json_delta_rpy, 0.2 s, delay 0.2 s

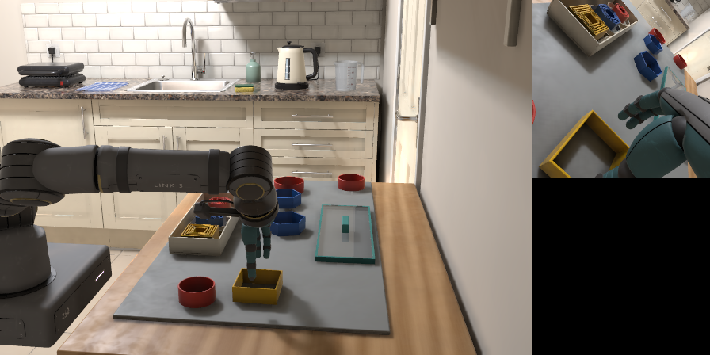R 528 -38 66, 0 0 -100, 4 100 0, 72, tips 13 -3 104, 18 82 105, 3 81 105. Base. Camera 663 -945 487, -12 95 -28, 99 12 -1

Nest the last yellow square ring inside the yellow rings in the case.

{"arm": {"position": {"x": 0.5, "y": -1.1, "z": -0.9}, "grip": 1.00, "thumb": {"thumb_x": 0.0, "thumb_y": -5.9, "thumb_z": -1.0}, "index": {"index_x": 0.1, "index_y": 6.0, "index_z": -0.5}, "middle": {"middle_x": 0.0, "middle_y": 6.4, "middle_z": 0.0}}}
